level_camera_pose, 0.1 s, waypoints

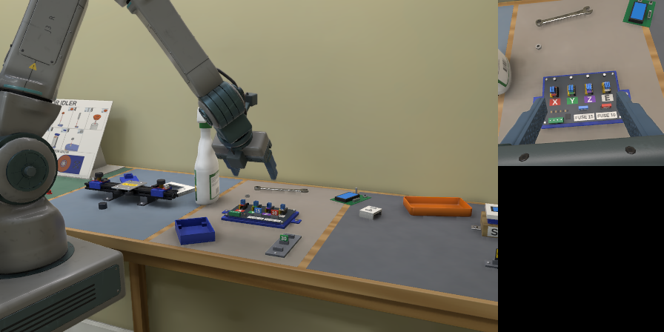R 9 259 1025, 27 73 63, 92 0 -40, 80. Base. Camera 382, 0 23 97, 100 1 0
R502565506527573563592500460080 B500500500

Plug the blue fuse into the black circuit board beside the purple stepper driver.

R500560499526573563592500461080 B501500500
